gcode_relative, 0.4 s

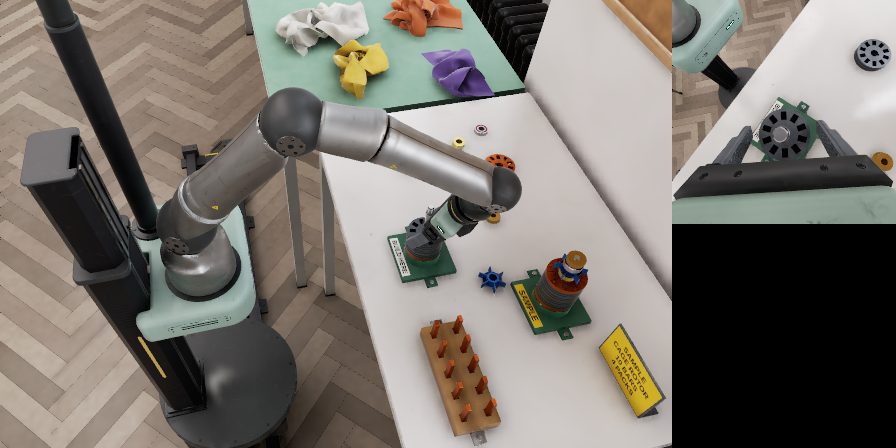R 508 -90 103, -30 40 -87, 80 61 0, 92. Base. Camera 176 -701 976, 14 60 -79, 97 -23 0

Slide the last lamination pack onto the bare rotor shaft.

G91 G1 X12.6 Y46.4 Z63.1 A-0.1 B-0.1 C0.9 S91.6
